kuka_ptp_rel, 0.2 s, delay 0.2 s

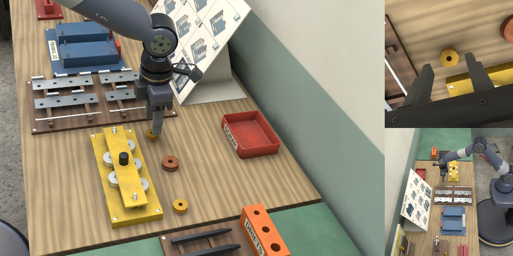R joints 9 53 67 0 61 -10, 603 -89 48, 0 0 -100, 1 -100 0, 46. Torso joints 464. Base. Camera 367 -879 719, 30 71 -64, 95 -31 10

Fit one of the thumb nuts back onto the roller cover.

PTP_REL {A1 -0.08, A2 1.57, A3 0.20, A4 -0.02, A5 -1.72, A6 0.28}
